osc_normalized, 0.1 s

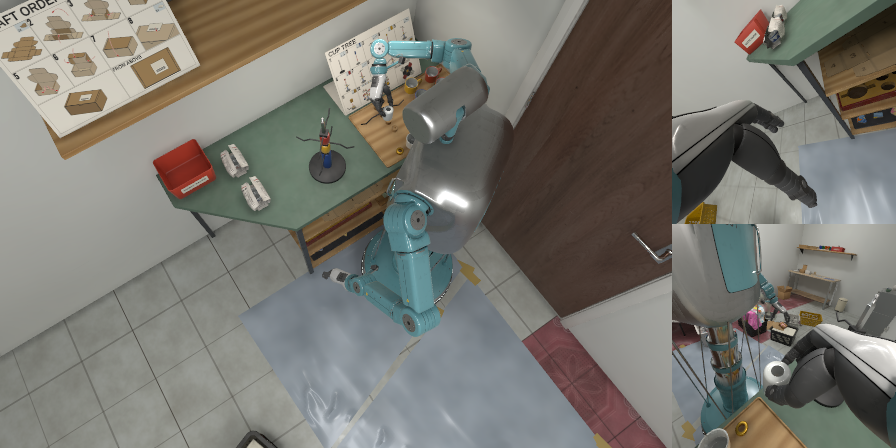R 303 -265 1054, -54 12 -83, 14 99 6, 20, tips 15 22 124, 15 69 125, 7 45 62. L 189 360 800, 0 0 -100, -100 0 0, 96, tips 15 12 123, 21 -106 124, 4 -106 125. Base. Camera -52 740 2586, 19 -31 -93, -89 -46 -3

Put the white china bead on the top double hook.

[0.067, 0.091, 0.097, -0.005, 0.006, -0.043, 0.91, 0.000, 0.000, 0.000, 0.000, 0.000, 0.000, 0.000, 0.000, 0.000, 0.000, 0.000, 0.000, 0.000, 0.000, 0.000, -1.00, 0.000, 0.000, 0.000, 0.000, 0.000, 0.000, 0.000, 0.000, 0.000, 0.000, 0.000, 0.000]
